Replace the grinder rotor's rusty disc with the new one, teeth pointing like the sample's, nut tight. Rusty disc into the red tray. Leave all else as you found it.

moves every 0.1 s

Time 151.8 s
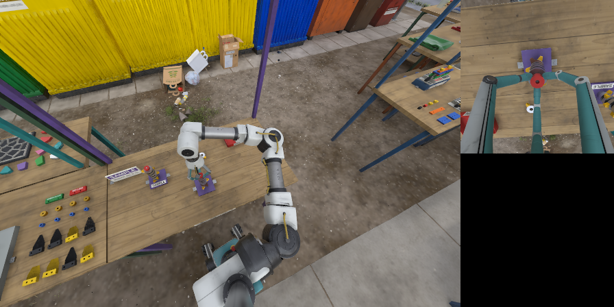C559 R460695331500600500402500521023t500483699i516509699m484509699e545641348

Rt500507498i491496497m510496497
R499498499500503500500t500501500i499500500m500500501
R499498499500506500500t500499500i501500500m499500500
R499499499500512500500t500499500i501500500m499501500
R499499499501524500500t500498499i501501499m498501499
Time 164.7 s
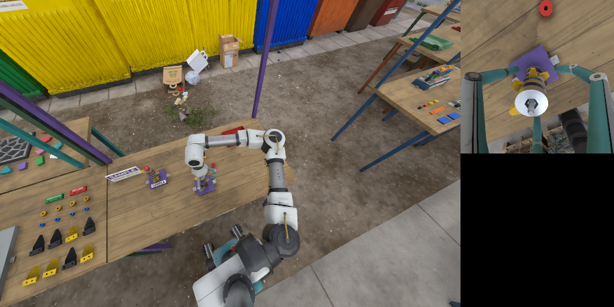C559 R461716332500600500580500440082t500453700i541524700m459524700e548643348

Rt500505500i496497500m504497500
Rt500505500i496498500m504497500
Rt500505500i495498500m504498500
Rt500505500i495498500m505498500
Rt500505500i496497500m505498500
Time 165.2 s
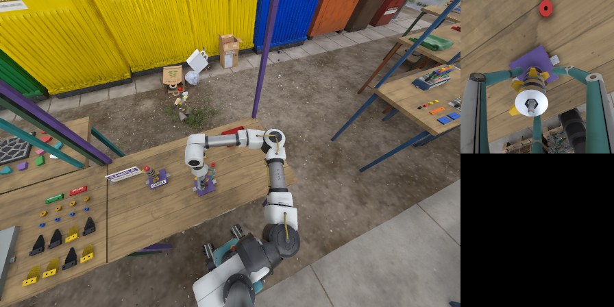C559 R461716332500600500580500440067t500461700i535520700m465520700e548643348

Rt500505500i496497500m505497500
Rt500505500i496497500m505497500
Rt500505500i495498500m505497500
Rt500506500i495498500m505497500
Rt500506500i495498500m505497500
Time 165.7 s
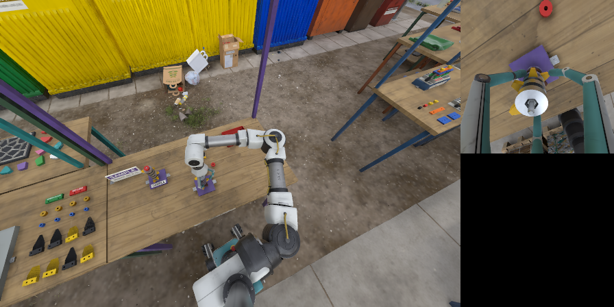C559 R461716332500600500580500440050t500469700i528517700m473516700e548643348

Rt500501500i500499500m505497500
Rt500510497i487492496m513493496
Rt500521493i474485491m525485491
Rt500530490i464479486m535480485
hold
